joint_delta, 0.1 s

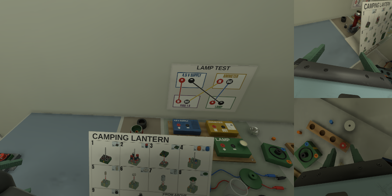R joints 63 54 -44 61 -130 65 34, 584 -598 96, 37 -25 -89, -54 -84 1, 44. L joints -36 15 67 136 -79 73 -55, 201 448 199, 76 -37 -53, -45 -89 -4, 110. Torso joints 489. Base. Camera 134 27 629, 77 25 -58, 31 -95 0

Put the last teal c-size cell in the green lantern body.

R511466495424498461463500 B500500500
